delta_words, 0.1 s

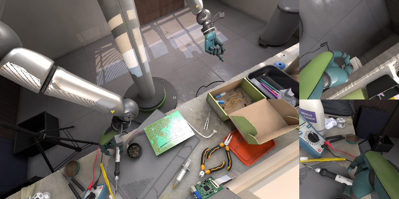R -243 547 101, 2 91 -42, -100 -1 -6, 19, tips 15 23 124, 15 70 125, 6 43 74, -10 40 66, -21 39 59. L 307 553 594, 42 8 -90, 3 -100 -7, 0, tips 33 -78 94, 29 -110 122, 5 -40 64, -10 -38 59, -22 -38 54. Camera 1150, -15 84 52, 98 18 0

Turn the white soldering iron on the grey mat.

R right 2 down 16 near 1 tipaway 0 open 1t500499500i500501501m500500500r500500501l500500500 L right 0t500500500i500500500m500500500r500500500l500501500
